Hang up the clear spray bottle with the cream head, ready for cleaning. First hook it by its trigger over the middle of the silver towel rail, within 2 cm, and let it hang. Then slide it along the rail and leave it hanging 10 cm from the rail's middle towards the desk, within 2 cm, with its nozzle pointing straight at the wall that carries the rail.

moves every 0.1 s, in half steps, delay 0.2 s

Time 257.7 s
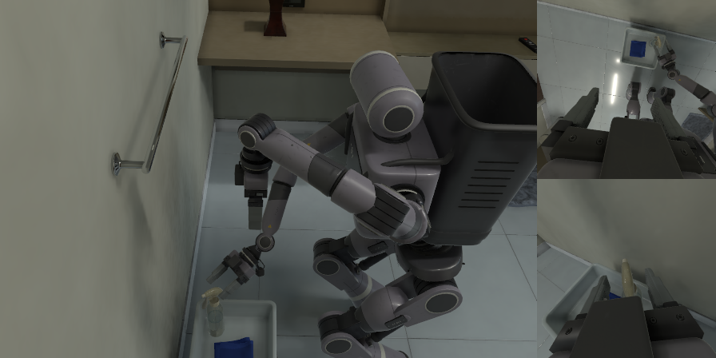C539 R468838519429547448441501581064e530763597 L499705472500600500501500600094e560670437

R496510498
hold
hold
hold
R498500500500502500460
R498500500498502500460
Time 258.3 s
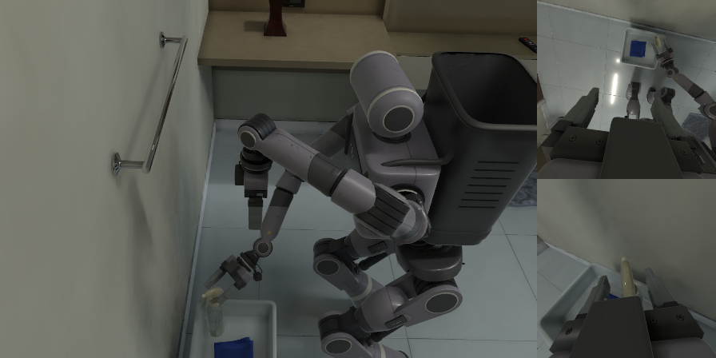C539 R467841517429548448441501581064e534766592 L499705472500600500501500600094e560670437

R500500498498500500460
hold
R500500500500500500460
R500500500500500500471
hold
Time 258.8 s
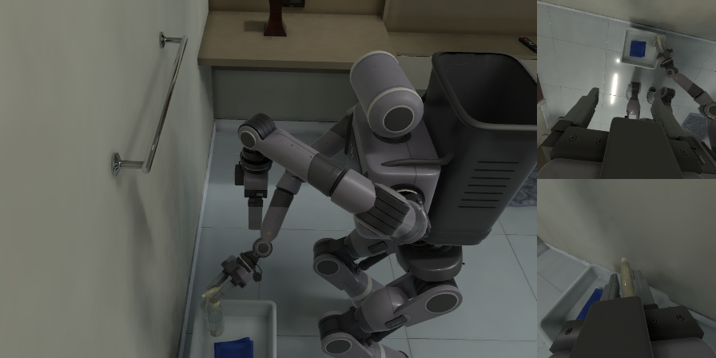C539 R466841517429547448442502581024e534767591 L499705472500600500501500600094e560670437

hold
hold
R500500502
hold
hold
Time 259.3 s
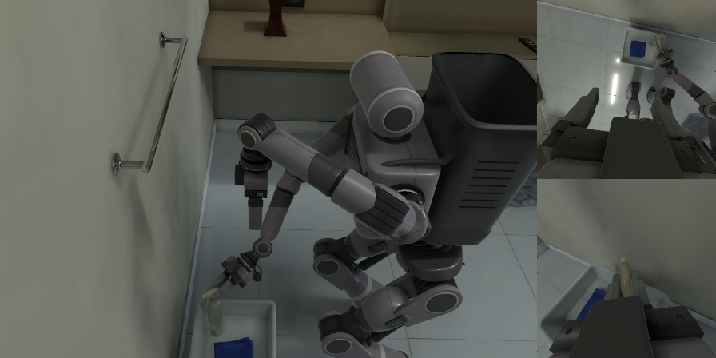C539 R467841517429547448442502581019e534767591 L499705472500600500501500600094e560670437

R500500500
R500500500502500500500
hold
hold
hold
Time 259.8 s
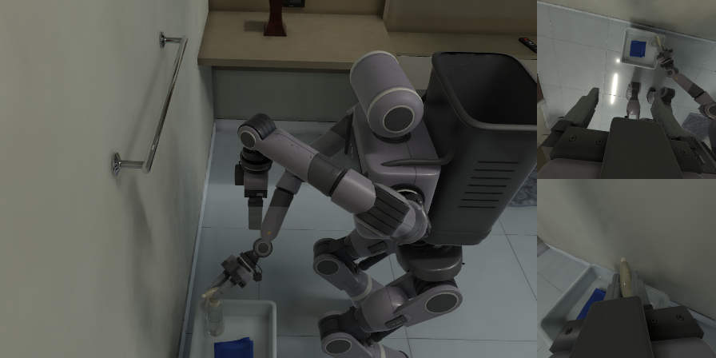C539 R467841517429547448442502581019e534767591 L499705472500600500501500600094e560670437

R500490500e498488500 L500490500e500490500
R500478500e498476500 L500478500e500478500
R498468500e498468500 L500470500e500470500
R502474498e500474500 L500476500e500476500
hold
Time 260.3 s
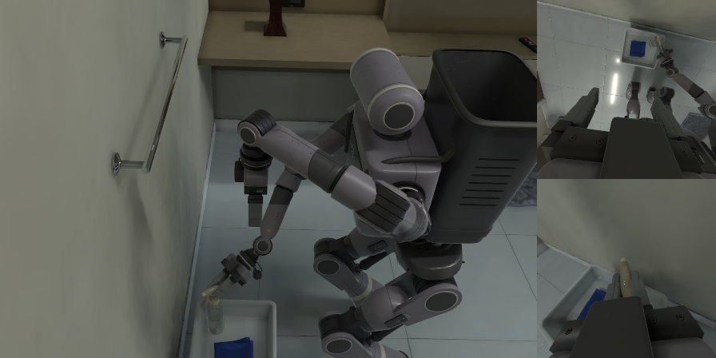C539 R466838518429548448442501581019e534764591 L499702472500600500501500600094e560668437

hold
hold
hold
hold
R500476500
